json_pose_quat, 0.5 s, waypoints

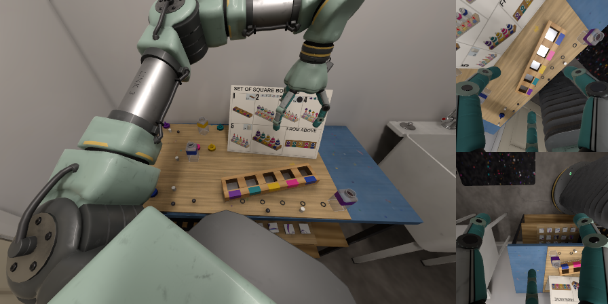R 334 -420 278, 0 0 -100, 0 100 0, 142, tips 0 -82 147, 71 41 147, -71 41 147. L 507 84 304, 0 0 -100, 17 -99 0, 114, tips 0 66 147, 56 -32 147, -55 -32 147. Base. Head 32 47. Camera 92 40 559, 57 37 -73, 54 -84 0
{"right": {"position": [0.334, -0.420, 0.278], "rotation": [0.000, -0.001, -1.000, -0.001], "gripper": 0.142, "thumb": [0.000, -0.082, 0.147], "index": [0.071, 0.041, 0.147], "middle": [-0.071, 0.041, 0.147]}, "left": {"position": [0.507, 0.084, 0.304], "rotation": [0.001, -0.996, -0.085, 0.001], "gripper": 0.114, "thumb": [0.000, 0.066, 0.147], "index": [0.056, -0.032, 0.147], "middle": [-0.055, -0.032, 0.147]}, "base": [0.000, 0.000, 0.000], "head": [0.565, 0.820]}

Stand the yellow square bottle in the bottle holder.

{"right": {"position": [0.335, -0.420, 0.278]}, "left": {"position": [0.536, 0.251, 0.268], "rotation": [-0.001, -0.989, -0.148, 0.002], "gripper": 0.079, "thumb": [0.000, 0.053, 0.147], "index": [0.037, -0.021, 0.147], "middle": [-0.037, -0.022, 0.147]}, "base": [0.000, 0.000, -0.001]}
